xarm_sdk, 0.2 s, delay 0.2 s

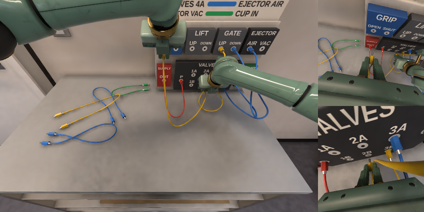R 693 -225 880, 57 -1 -82, -1 -100 0, 12. L 613 -17 1089, 58 -5 -82, -9 -100 0, 13. Base. Head 0 46. Camera 184 0 1287, 69 0 -72, 0 -100 0
right.set_servo_cartesian([692.6, -224.6, 879.7, -180.0, -34.8, -0.6])
right.set_gripper_position(92)
left.set_servo_cartesian([612.9, -16.9, 1089.1, -179.8, -35.4, -5.2])
left.set_gripper_position(104)
base.move(0.0, 0.0, 0.0)
head.move(0.0, 46.0)

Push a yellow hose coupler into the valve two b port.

right.set_servo_cartesian([698.1, -223.6, 880.1, -180.0, -35.5, -0.6])
right.set_gripper_position(0)
left.set_servo_cartesian([612.9, -16.8, 1089.0, -179.7, -35.3, -5.2])
left.set_gripper_position(0)
base.move(0.2, -0.1, 0.0)
head.move(0.0, 45.9)
